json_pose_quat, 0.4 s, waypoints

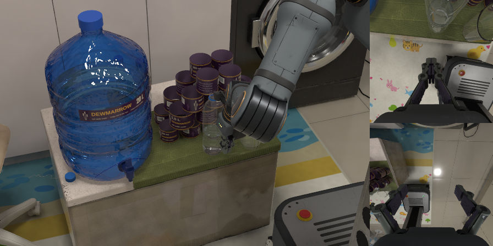R 641 -216 801, 0 0 -100, 0 -100 0, 106. L 247 338 501, 25 5 -97, 19 -98 0, 0. Camera -890 767 1581, 75 -20 -63, -27 -96 -2
{"right": {"position": [0.641, -0.216, 0.801], "rotation": [0.001, 1.000, 0.000, -0.001], "gripper": 0.106}, "left": {"position": [0.247, 0.338, 0.501], "rotation": [0.014, -0.987, -0.097, -0.127], "gripper": 0.000}}

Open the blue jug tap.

{"right": {"rotation": [0.000, 1.000, 0.000, 0.000]}, "left": {"position": [0.260, 0.302, 0.520], "rotation": [0.015, -0.987, -0.092, -0.130], "gripper": 0.040}}
